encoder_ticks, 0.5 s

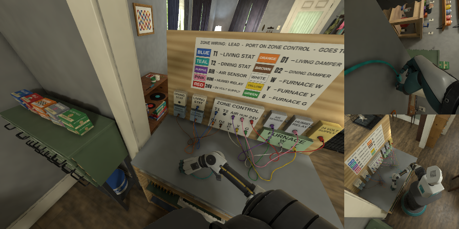R joints -19 39 114 80 -53 -115, 364 -251 862, 67 12 -73, -17 99 0, 17, tips 14 24 124, 15 69 125, 6 43 74, -10 40 66, -21 39 59. Torso joints 443. Base. Head -25 39. Camera 67 -41 1557, 71 -32 -63, -42 -91 0
1828,2490,3348,2954,1443,740,17,14,24,124,15,69,125,6,43,74,-10,40,66,-21,39,59,443,0,0,2048,1766,2491

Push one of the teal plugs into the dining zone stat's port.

1829,2489,3345,2954,1441,739,5,15,32,125,16,61,126,6,43,74,-10,40,66,-21,39,58,443,0,0,2048,1766,2491
